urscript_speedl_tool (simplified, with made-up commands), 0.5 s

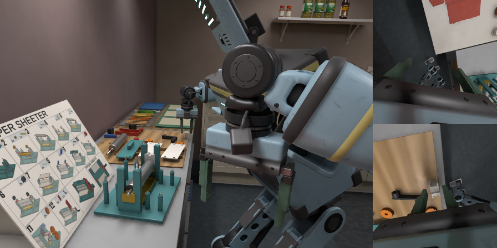R 14 417 1329, 0 100 0, 100 0 1, 37. L 93 232 362, 0 100 0, -85 1 52, 110. Base. Camera 471, 1 27 96, 100 -3 0

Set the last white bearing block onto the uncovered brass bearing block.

right: speedl(in_tool([0.000, 0.000, 0.011, 0.00, 0.00, 0.00]), a=5)
right: rq_move(223)
left: speedl(in_tool([0.000, 0.000, 0.000, 0.00, 0.00, 0.00]), a=5)
left: rq_move(0)
set_base([0.000, 0.000, 0.000])
